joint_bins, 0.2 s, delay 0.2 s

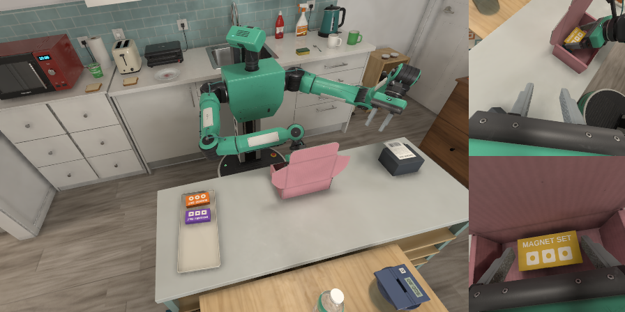R joints 83 12 -77 90 -135 91 73, 702 38 48, 64 0 -77, -1 -100 0, 110. L joints 79 48 -35 84 -85 101 -25, 658 334 233, 30 -54 -79, -87 -49 0, 44. Torso joints 461. Base. Camera 1289 -340 842, -72 11 -69, 23 97 -8

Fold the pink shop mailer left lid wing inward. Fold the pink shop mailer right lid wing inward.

139 130 137 131 139 136 120 255 128 128 128 128 128 128 128 102 128 128 128 128
